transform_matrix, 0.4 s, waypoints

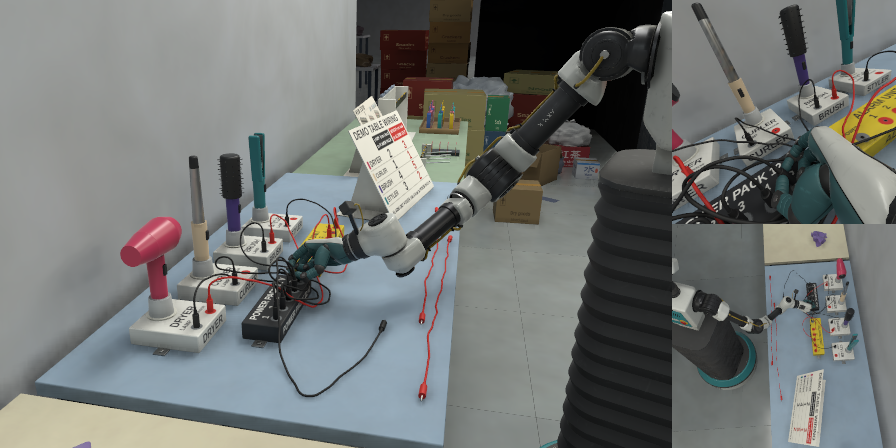R 421 -680 851, 72 -35 -60, -42 -91 2, 0, tips 18 35 106, 18 56 109, 6 45 63, -10 44 55, -22 42 51. Base. Camera 1298 6 1379, -79 -51 -34, -55 84 0
matrix: 0.548 -0.421 0.723 0.421 -0.241 -0.907 -0.346 -0.680 0.801 0.016 -0.599 0.851; gripper: 0.000; thumb: 0.018 0.035 0.106; index: 0.018 0.056 0.109; middle: 0.006 0.045 0.063; ring: -0.010 0.044 0.055; little: -0.022 0.042 0.051
base: 0.000 0.000 0.000

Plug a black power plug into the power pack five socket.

matrix: 0.549 -0.421 0.722 0.419 -0.242 -0.907 -0.345 -0.680 0.800 0.014 -0.600 0.847; thumb: 0.019 0.049 0.099; index: 0.021 0.043 0.100; ring: -0.011 0.044 0.055; little: -0.022 0.042 0.050
